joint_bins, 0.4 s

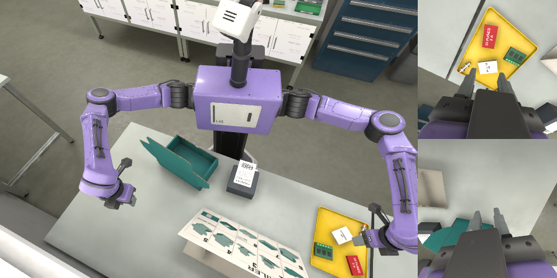R joints 125 59 70 91 -29 -125 75, 517 -338 245, 0 -2 -100, 0 -100 2, 30. L joints 123 66 53 78 -44 -105 47, 534 489 132, 0 1 -100, 12 -99 -1, 50. Torso joints 699. Base. Camera 664 -23 958, -51 -8 -86, -12 99 -2

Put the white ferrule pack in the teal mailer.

128 127 128 127 128 128 128 81 132 137 128 140 125 125 122 244 128 128 128 128
